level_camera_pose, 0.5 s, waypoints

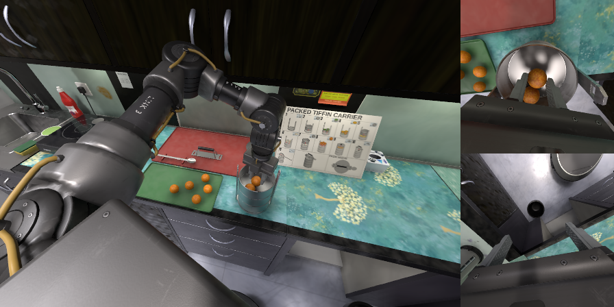R 605 336 -108, 0 100 0, -84 0 54, 110. L 102 511 392, 0 100 0, 83 0 -55, 37. Base. Head 33 44. Camera 663, 0 69 72, 100 0 0
R651584223500600500416500554110 L525628348500600500583500445037 B500500500 E500500

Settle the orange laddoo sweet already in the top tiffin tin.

L525626348500600500583500445052
